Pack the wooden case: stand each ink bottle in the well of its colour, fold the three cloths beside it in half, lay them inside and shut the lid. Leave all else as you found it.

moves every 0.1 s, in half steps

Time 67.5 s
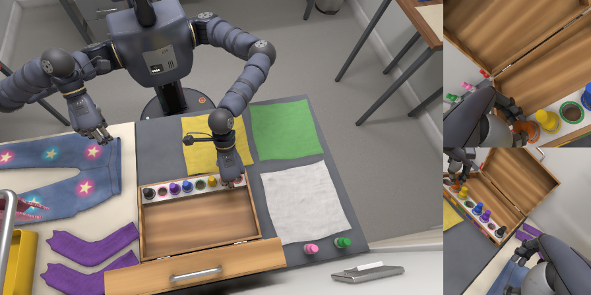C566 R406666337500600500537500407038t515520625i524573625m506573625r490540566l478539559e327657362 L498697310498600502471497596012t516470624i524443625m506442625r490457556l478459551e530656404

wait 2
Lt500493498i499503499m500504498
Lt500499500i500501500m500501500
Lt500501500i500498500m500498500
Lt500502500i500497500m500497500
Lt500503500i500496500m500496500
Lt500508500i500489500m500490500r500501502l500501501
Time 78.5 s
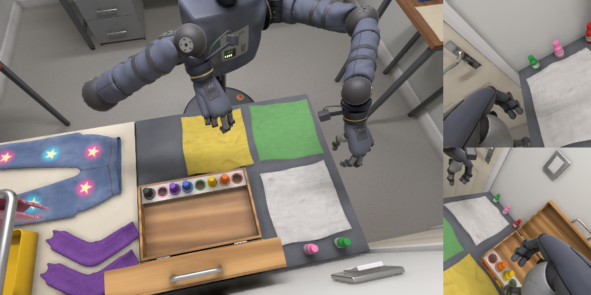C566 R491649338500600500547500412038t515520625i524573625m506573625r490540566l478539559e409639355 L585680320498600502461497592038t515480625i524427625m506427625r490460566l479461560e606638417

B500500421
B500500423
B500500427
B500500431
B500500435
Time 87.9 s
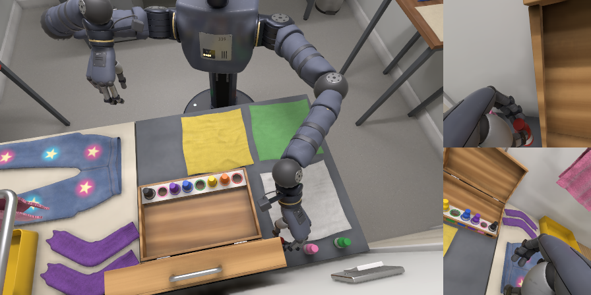C566 R421649361500600500488500401038t515520625i524573625m506573625r490540566l478539559e362639422 L538687261472591470435505575013t515469624i524440625m506440625r490457556l478458551e577648363

L497476558500510500500
L493478560500510500500
L487480559502510500500e541484527
L481484556502510500500e533484524
L477490556502512500500e528490519
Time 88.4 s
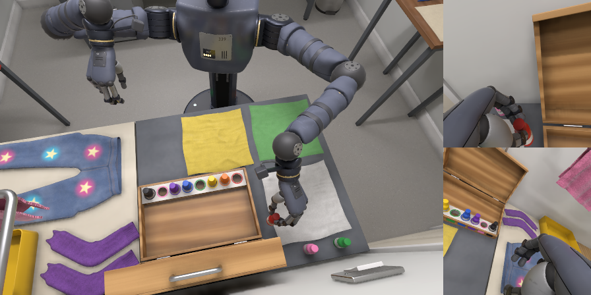C566 R421649361500600500488500401038t515520625i524573625m506573625r490540566l478539559e362639422 L534681277470591472442505581013t515469624i524441625m506440625r490457556l478458551e589645370

L469496555502514500500e524496517
L466498552500514500500e520498515
L464498552500514500500e515496512
L462498552500514500500
L462500552502514500500
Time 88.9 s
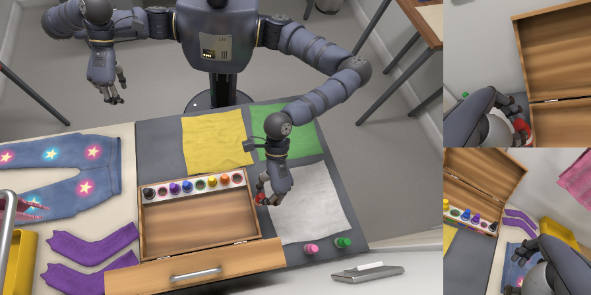C566 R421649361500600500488500401038t515520625i524573625m506573625r490540566l478539559e362639422 L526681290467591476452506587013t515469624i524441625m506440625r490457556l478458551e594644374

L462500552502514500500
L462500552500514500500
L462500552500514500500
L464500552502514500500
L466502550502514500500e503492504
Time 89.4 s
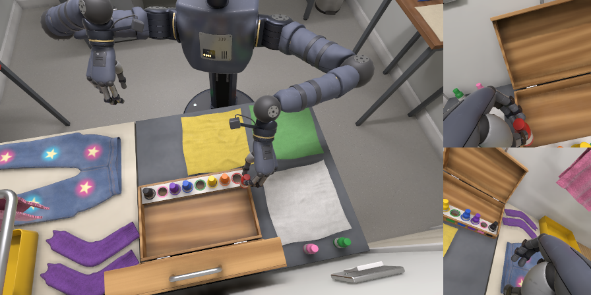C566 R421649361500600500488500401038t515520625i524573625m506573625r490540566l478539559e362639421 L514681306464591482465505593013t515469624i524441625m506440625r490457556l478458551e596643375

L471508541500512500500
L476514531500510500500
L483522522
L490528513500504502500
L495530507
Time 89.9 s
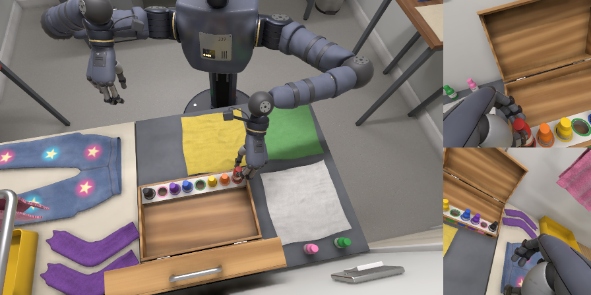C566 R421649361500600500488500401038t515520625i524573625m506573625r490540566l478539559e362639422 L509687313462591484471505596013t515469624i524441625m506440625r490457556l478458551e596644375

L500528502
L500520500t500486496
L500514500
hold
hold
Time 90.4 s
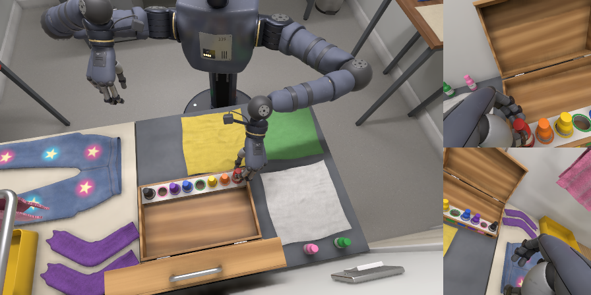C566 R421649361500600500488500401038t515520625i524573625m506573625r490540566l478539559e362639422 L509691313462591484471505596013t515469624i524441625m506440625r490457556l478458551e596647374

hold
L500500498505500495500
L498500496509500489500
L498500496
L500502500
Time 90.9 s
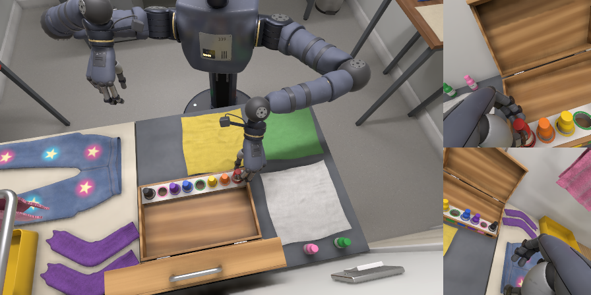C566 R421649361500600500488500401038t515520625i524573625m506573625r490540566l478539559e362639422 L509691313466593488471502596013t515469624i524441625m506440625r490457556l478458551e594646373

L502508500
L502512500
L500512500e498498500
L498512500
L498512500
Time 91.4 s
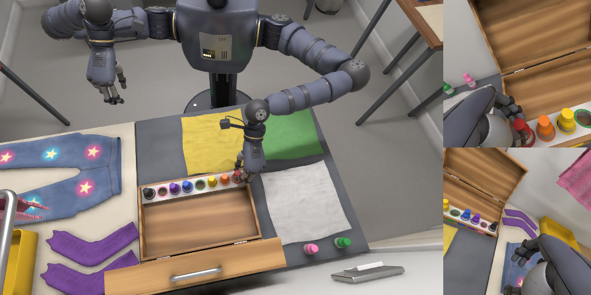C566 R421649361500600500488500401038t515520625i524573625m506573625r490540566l478539559e362639422 L509694313466593488471503596013t515469624i524441625m506440625r490457556l478458551e594646373

L502516502
L502514500
L500510500
L500506500
L500506502
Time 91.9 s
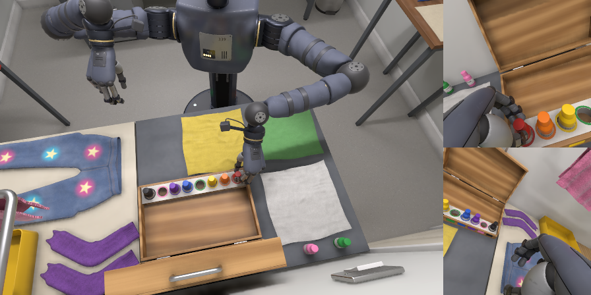C566 R421649361500600500488500401038t515520625i524573625m506573625r490540566l478539559e362639422 L510697313466593488471503596013t515469624i524441625m506440625r490457556l478458551e594648372

hold
L500500500
hold
hold
Lt500489497i499504499m500506497
Lt500496499i500501500m500502499
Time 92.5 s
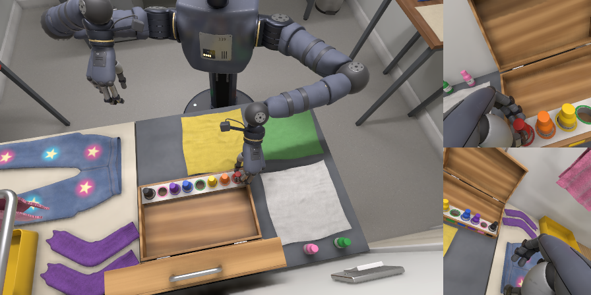C566 R421649361500600500488500401038t515520625i524573625m506573625r490540566l478539559e362639422 L510697313466593488471502596013t515469624i524441625m506440625r490457556l478458551e594648372

Lt500501500i500499500m500499500
Lt500502500i500498500m500498500
Lt500503500i500497500m500497500
Lt500504500i500496500m500496500
Lt500508500i500491500m500491500r500502504l500502504
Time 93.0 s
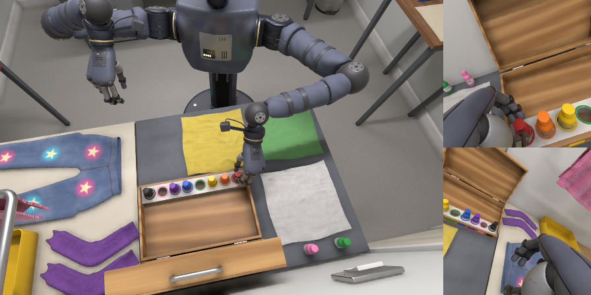C566 R421649361500600500488500401038t515520625i524573625m506573625r490540566l478539559e362639422 L510697313466593488471502596021t515472624i524437625m506436625r490457556l478458551e594648372

Lt500506500i500491500m500492500l500501503
Lr500502507l501502506
Lr500501504l501500503
Lr500500504l500500503
Lr500500502l500500502
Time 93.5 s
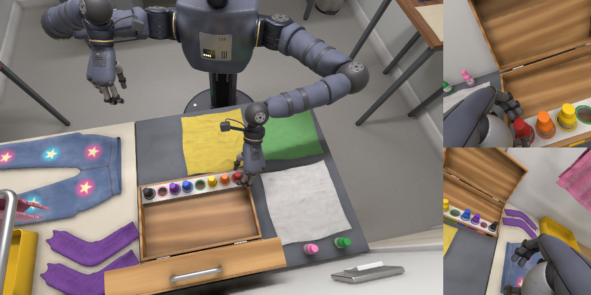C566 R421649361500600500488500401038t515520625i524573625m506573625r490540566l478539559e362639422 L510697313466593488471502596035t514478624i524428625m506428625r490459564l478460558e594648372

Lr500500502
Lr500500502
Ll501500501
Lr500501501
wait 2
L500492500
L500480500
L502466500
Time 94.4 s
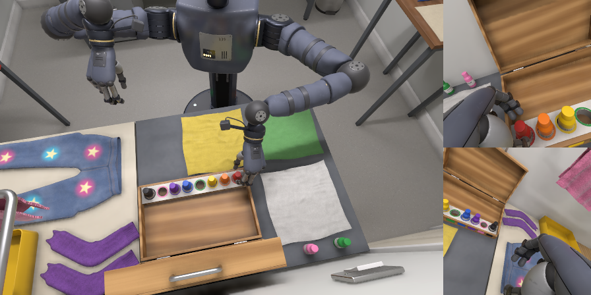C566 R421649361500600500488500401038t515520625i524573625m506573625r490540566l478539559e362639422 L510695313466593488471502596035t514478624i524428625m506428625r490460566l479460559e594647373

L506458499500498500500
L515456492500496500500
L526462485500492500500
L541474477500488500500e509486511
L552486470500484500500e514490514
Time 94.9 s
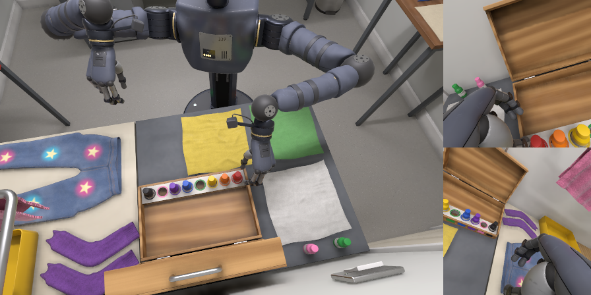C566 R421649361500600500488500401038t515520625i524573625m506573625r490540566l478539559e362639422 L517685308467593485464502593035t514478624i524428625m506428625r490460566l479460559e596643375

L560494467500482500500
L563498465500480500500
L565500463500480500500
L565500463500480502500
L563500465500480502500
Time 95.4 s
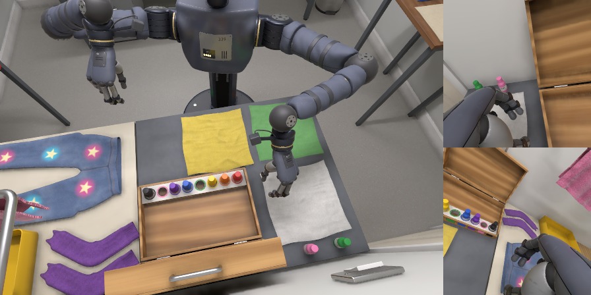C566 R421649361500600500488500401038t515520625i524573625m506573625r490540566l478539559e362639422 L532685299469593480449502586035t514478624i524428625m506428625r490460566l479460559e600645378

L563500465500480500500e507498507
L563500465500480500500
L565498463500480500500
L565500463500480500500
L565500463500480500500
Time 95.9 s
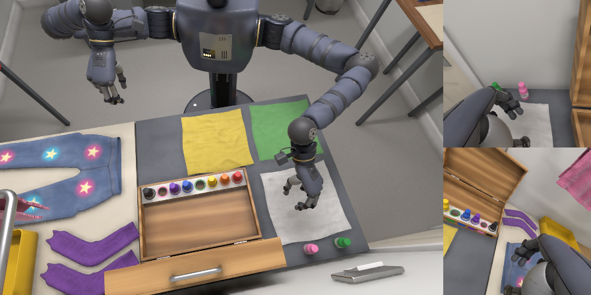C566 R421649361500600500488500401038t515520625i524573625m506573625r490540566l478539559e362639422 L550685289473593475434501575035t514478624i524428625m506428625r490460566l479460559e602646379

L565500465500480500500
L563498465498482500500e498496500
L563498463498482500500
L563498463500480500500
L563502465500480500500
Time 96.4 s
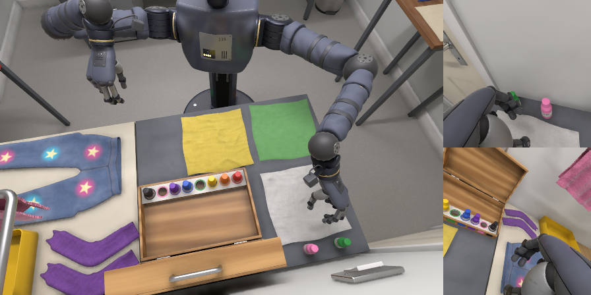C566 R421649361500600500488500401038t515520625i524573625m506573625r490540566l478539559e362639422 L569685278478593470421501561035t514478624i524428625m506428625r490460566l479460559e601646378

L563500465500480500500
L563498465500480502500
L561498465500482500500
L552502468498484500500
L544508469498486500500e478500483
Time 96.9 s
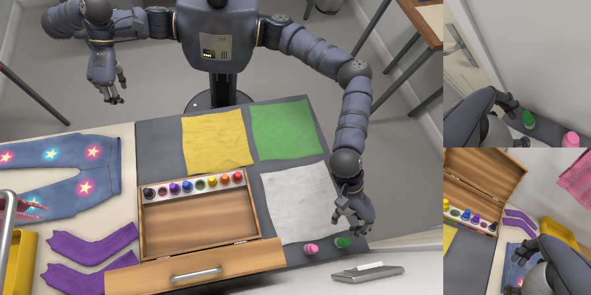C566 R421649361500600500488500401038t515520625i524573625m506573625r490540566l478539559e362639422 L585685269482593467412500547035t514478624i524428625m506428625r490460566l479460559e597648374

L534516472500490500500
L523520477500494500500
L512524481498496500500
L506524485
L501518488
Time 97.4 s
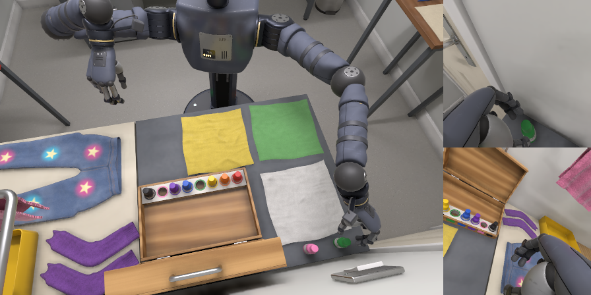C566 R421649361500600500488500401038t515520625i524573625m506573625r490540566l478539559e362639422 L590690263484593466410500543035t514478624i524428625m506428625r490460566l479460559e592650370

L501512492
hold
hold
hold
hold
L500504498
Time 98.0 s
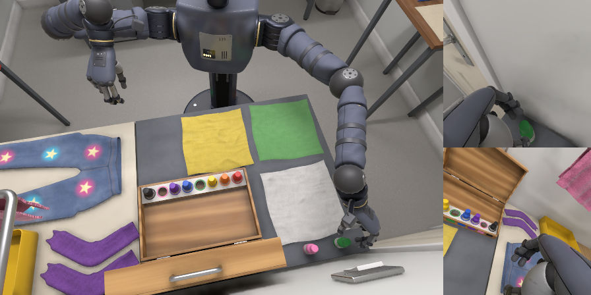C566 R421649361500600500488500401038t515520625i524573625m506573625r490540566l478539559e362639421 L590692262484593466410500543035t514478624i524428625m506428625r490460566l479460559e591651370

L502508496
L503512494
L501514492
L501516492
L501518494
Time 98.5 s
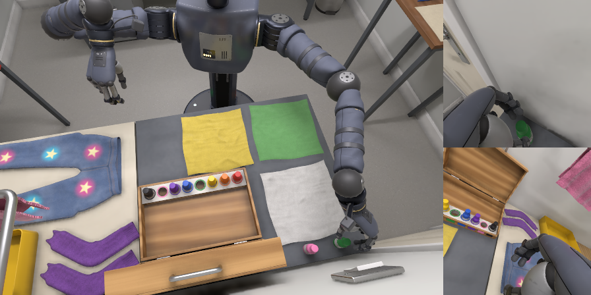C566 R421649361500600500488500401038t515520625i524573625m506573625r490540566l478539559e362639422 L590696261484593466410500543035t514478624i524428625m506428625r490460566l479460559e589653368

L502518498
L502516498
L502512498
L500508500
hold
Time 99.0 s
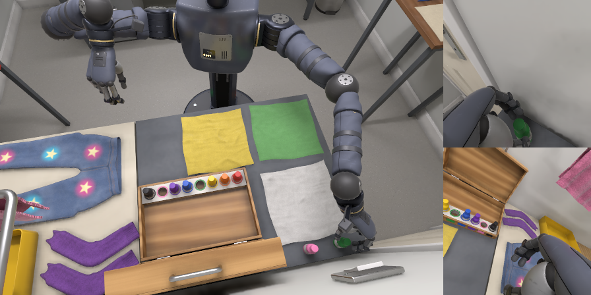C566 R421649361500600500488500401038t515520625i524573625m506573625r490540566l478539559e362639422 L591699260484593466410500543035t514478624i524428625m506428625r490460566l479460559e589655368

L500502500
hold
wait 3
L498498502
hold
hold
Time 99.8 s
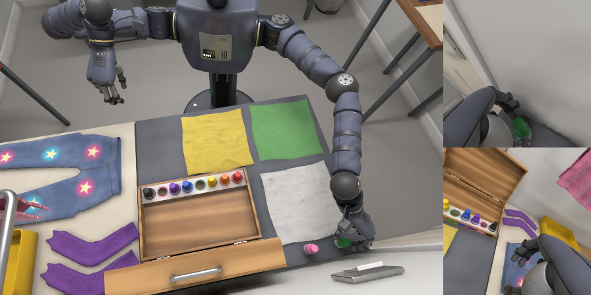C566 R421649361500600500488500401038t515520625i524573625m506573625r490540566l478539559e362639422 L590699260484593466410500543035t514478624i524428625m506428625r490460566l479460559e589655368

hold
Lt501495500i500505500m500505500
hold
L500500500t500495500i500505500m500505500
Lt500496500i500505500m500505500
Lt500496500i500505500m500505500
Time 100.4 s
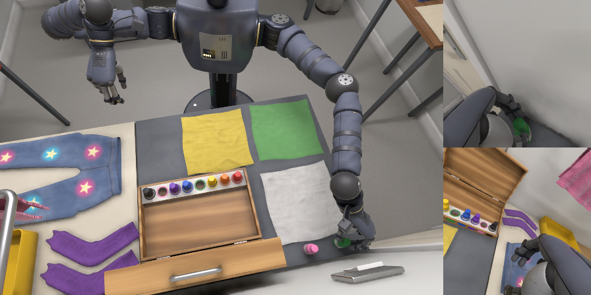C566 R421649361500600500488500401038t515520625i524573625m506573625r490540566l478539559e362639422 L590699260484593466410500543022t515472624i524435625m506435626r490460566l479460559e589655368

Lt500496500i500505500m500505500
Lt500496500i500505500m500505500
Lt500496500i500505500m500506500
Lt500500499i500505500m500500499
Lt500496499i499501500m500502499
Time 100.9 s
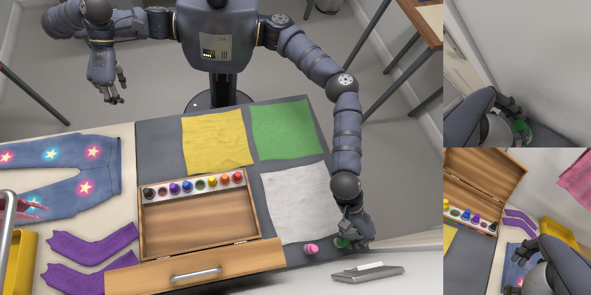C566 R421649361500600500488500401038t515520625i524573625m506573625r490540566l478539559e362639421 L590699260484593466410500543015t515471625i524441626m506439626r490460566l479460559e589655368

Lt501490498i499503499m500504498r500499499l500500499
Lt501485496i499504498m500507497r500500497l500500497
Lt501488497m500506498
Lr500500497
Li499505498r500500497l501499498
Lm500507497l501499498
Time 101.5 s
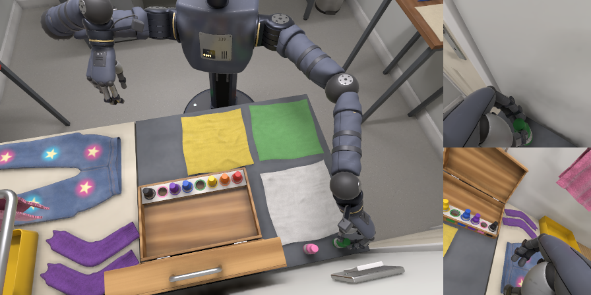C566 R421649361500600500488500401038t515520625i524573625m506573625r490540566l478539559e362639422 L590699260484593466410500543014t515469624i524441625m506439626r490460561l479460555e589655368

Lr500500497l500499498
L500498500l500500498
L500494502t500488496i499506498r500499497l500500498
L500486502l500499498
L500478504t501487496l500499498
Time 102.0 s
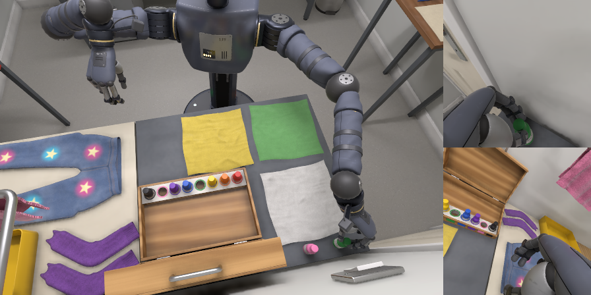C566 R421649361500600500488500401038t515520625i524573625m506573625r490540566l478539559e362639422 L590698260484593466410500543013t515469624i524441625m507439626r490459558l478459552e589654368

L497474506m499507497r499499498
L495470507500502500500
L493468511r500499499
L486468516500506500500t501486496r500498499e516478514
L477470521500510500500m500508497
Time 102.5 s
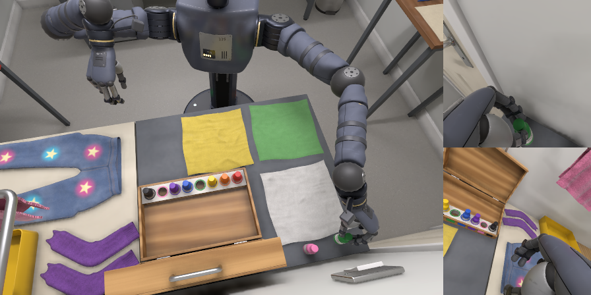C566 R421649361500600500488500401038t515520625i524573625m506573625r490540566l478539559e362639422 L588689264483593466411500546013t515468624i524441625m506439625r490457556l478458551e591650370

L469474526502512500500i498506498
L460478529502516500500
L456480531500518500500
L452480534500520500500
L449480536500520500500
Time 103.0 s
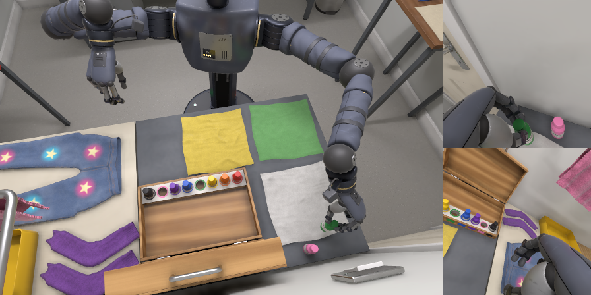C566 R421649361500600500488500401038t515520625i524573625m506573625r490540566l478539559e362639422 L576684272478593470420500559013t515468624i523441625m506439626r490457556l478458551e598647376

L449478538500520500500e520488520
L447478538500520502500e516488516
L447480536502522502500e514490516
L446482534502522500500
L446486530500520500500
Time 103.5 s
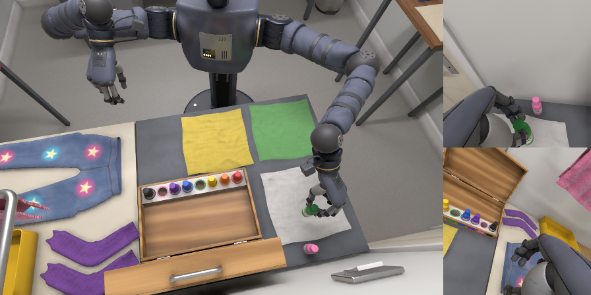C566 R421649361500600500488500401038t515520625i524573625m506573625r490540566l478539559e362639422 L561679282473593475432500574013t515468624i523441625m506439626r490457556l478458551e602645380

L442488527500520500500
L439490523500522500500
L437494521500522500500
L435498518500520500500e489492493
L436498516500518500500e485488490
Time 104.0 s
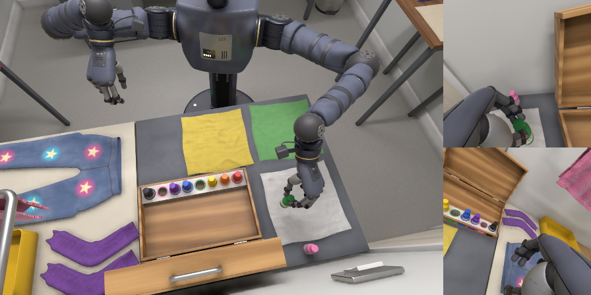C566 R421649361500600500488500401038t515520625i524573625m506573625r490540566l478539559e362639422 L546677288469593479446501584013t515468624i523441625m506439626r490457556l478458551e601644379

L436496516502520502500
L436498516502520502500
L436498516500520500500
L436498516500520500500
L435496518500520500500
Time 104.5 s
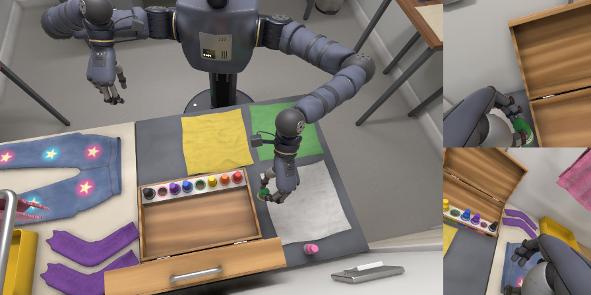C566 R421649361500600500488500401038t515520625i524573625m506573625r490540566l478539559e362639422 L528676293465593486463500593013t515468624i523441625m506439626r490457556l478458551e597643376

L435496518500520500500e478492485
L436496516500520500500e477488487
L436498516500520502500
L436498516500520502500
L436498516500520500500
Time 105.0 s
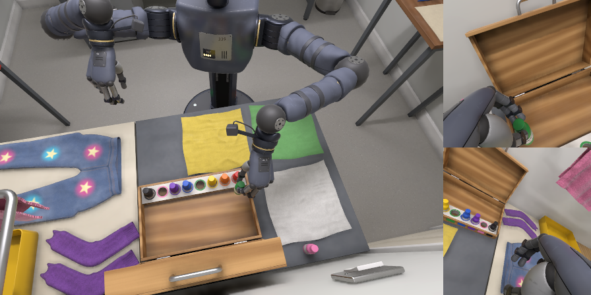C566 R421649361500600500488500401038t515520625i524573625m506573625r490540566l478539559e362639422 L509676298463593494483500599013t515468624i523441625m506439626r490457556l478458551e590641371

L436496516500520500500
L436498516500520500500
L436498516500520500500e468494484
L435498518500520500500e467492486
L438496517500518500500t500486496
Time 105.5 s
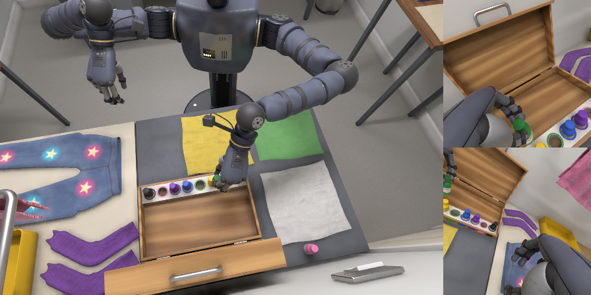C566 R421649361500600500488500401038t515520625i524573625m506573625r490540566l478539559e362639422 L491675303463593501502500600013t515468624i523441625m506439626r490457556l478458551e581640367

L438498515500518502500
L446504514500516502500
L456510513500514500500
L467518510500510500500
L477526507500508500500
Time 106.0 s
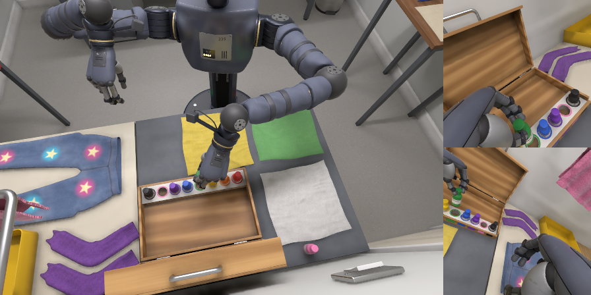C566 R421649361500600500488500401038t515520625i524573625m506573625r490540566l478539559e362639422 L478678306463593506514500599013t515468624i523441625m506439626r490457556l478458551e573642363

L485532504
L492534501e498508498
L498534500
L500530500
L500528500
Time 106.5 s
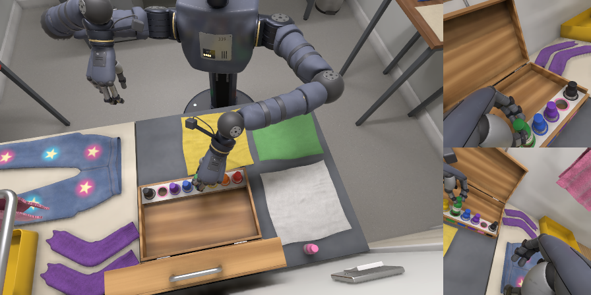C566 R421649361500600500488500401038t515520625i524573625m506573625r490540566l478539559e362639422 L477687307463593506516500599013t515468624i523441625m506439626r490457556l478458551e573645362

L502522500500502500500
L502518500
L500510500
L500506502
hold
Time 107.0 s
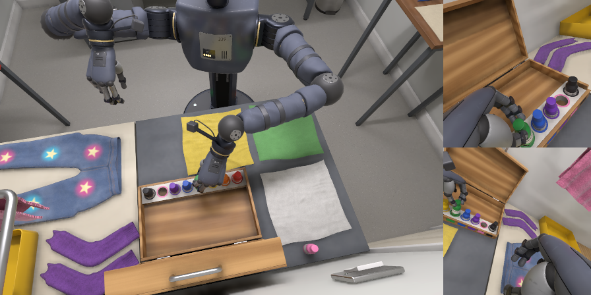C566 R421649361500600500488500401038t515520625i524573625m506573625r490540566l478539559e362639422 L477691307463593506517500599013t515468624i523441625m506439626r490457556l478458551e573648362

hold
hold
L500498498498500496500
L498500498497500492500
L498500498497500492500
L500502500
